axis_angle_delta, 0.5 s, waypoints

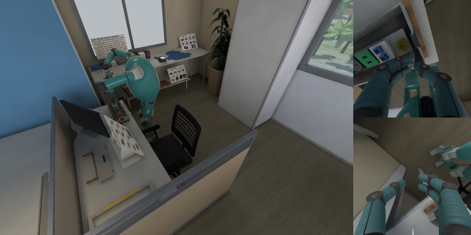R 351 -240 892, 0 0 -100, -87 50 0, 25, tips 0 -22 146, 12 21 146, -12 20 146. L 320 27 834, -14 7 -99, -22 -98 -4, 2, tips 0 11 145, 12 -9 147, -12 -8 147. Base. Camera 40 1669 1815, -21 -72 -66, -95 30 -3

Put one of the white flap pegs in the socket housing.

right position: 0.0 0.0 0.0; gripper: 2.4; thumb: 0.0 0.1 0.1; index: 0.0 0.1 0.0; middle: 0.0 0.1 0.0
left position: -0.1 0.1 -0.7; gripper: 0.0; thumb: 0.0 -0.9 -0.4; index: 0.0 0.6 -0.3; middle: 0.0 0.8 -0.3
base: 0.0 0.0 0.0
